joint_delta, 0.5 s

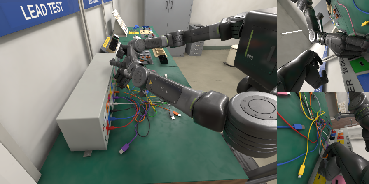R joints 74 35 -68 76 89 -49 -74, 648 -120 39, 55 3 -83, -5 100 0, 6, tips 18 32 106, 18 63 108, 6 44 74, -10 41 66, -21 39 60. L joints 83 22 -87 78 48 15 -50, 660 -90 208, 89 -45 2, 44 87 -22, 10, tips 17 -29 107, 17 -65 108, 6 -43 74, -10 -40 66, -22 -39 59. Torso joints 221. Base. Camera 569 512 431, -2 -83 -56, -100 4 -2

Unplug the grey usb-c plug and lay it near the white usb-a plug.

R502500492496506506496497t500503500i501497500m500500500r500500500l500500500 L499500500499500501500501t500500500i500501500m500500501r500500500l500500500 B500500500
